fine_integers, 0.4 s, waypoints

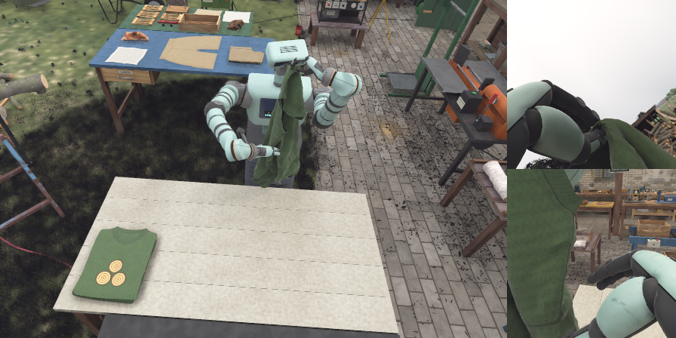R 480 -46 468, -72 17 -68, 15 99 8, 67, tips 13 1 106, 18 79 106, 3 83 105. L 388 21 791, -33 -80 -50, 18 46 -87, 0, tips 16 -38 102, 19 -50 106, 5 -48 104. Base. Camera 1444 -91 1372, -69 -1 -73, -6 100 4
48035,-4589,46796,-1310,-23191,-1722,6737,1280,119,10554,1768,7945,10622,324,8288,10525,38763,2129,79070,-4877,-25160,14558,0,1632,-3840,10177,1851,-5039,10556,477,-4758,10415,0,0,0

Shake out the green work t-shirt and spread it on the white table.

47600,-3695,46807,-1310,-23188,-1730,6283,1276,604,10557,1768,7372,10659,324,7897,10524,38788,2113,79088,-4876,-25161,14543,0,1895,-6929,8067,1565,-2298,9055,435,-3652,9813,48,11,5
